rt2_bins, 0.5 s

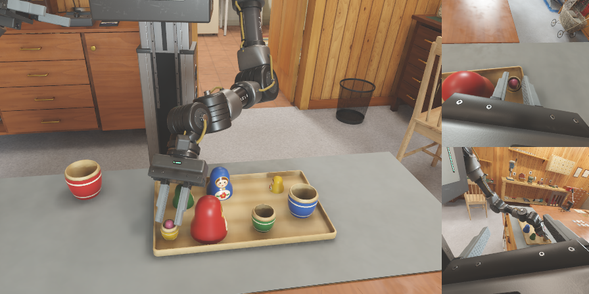R 378 -168 1109, 5 98 -17, 92 2 40, 110. L 696 129 803, 76 -13 -64, -17 -99 0, 28. Camera 1201 239 1292, -84 -2 -54, -3 100 2

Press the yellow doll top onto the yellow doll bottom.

0 128 128 128 128 128 128 0 97 139 172 128 127 133 145
